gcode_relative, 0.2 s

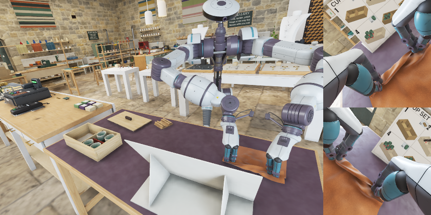R 801 9 868, 1 0 -100, 99 -16 1, 0, tips 19 55 152, 32 61 154, 5 61 155. L 861 165 867, 1 0 -100, -84 54 -1, 0, tips 21 -47 154, 30 -62 155, 6 -60 154. Base. Camera 1463 -105 1421, -88 -26 -39, -24 97 -11

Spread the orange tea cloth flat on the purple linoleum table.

T2 G91 G1 X0.7 Y0.8 Z-0.7
